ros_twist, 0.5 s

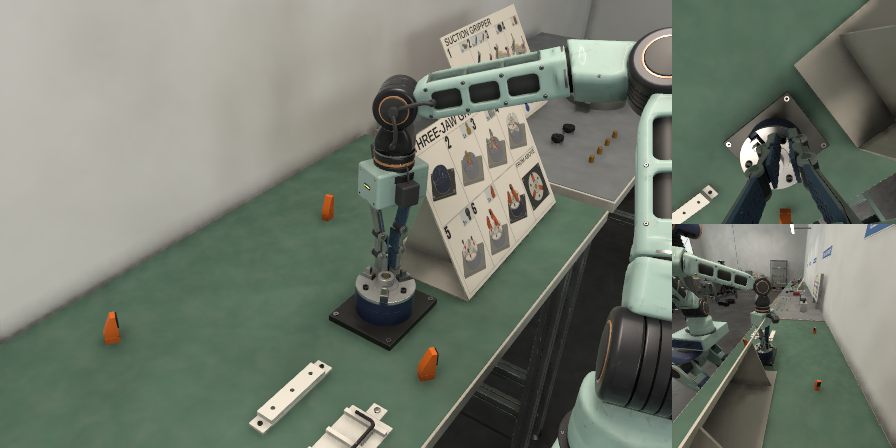R 466 -139 937, 0 1 -100, -39 -92 -1, 13. Base. Camera -5 614 1573, 51 -67 -54, -79 -61 0

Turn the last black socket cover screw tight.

twist: {linear: {x: 0.001, y: 0.000, z: 0.028}, angular: {x: 0.00, y: 0.00, z: 1.15}}
gripper: {position: 0.016}
cmd_vel: {linear: {x: 0.000, y: 0.000}, angular: {z: 0.000}}
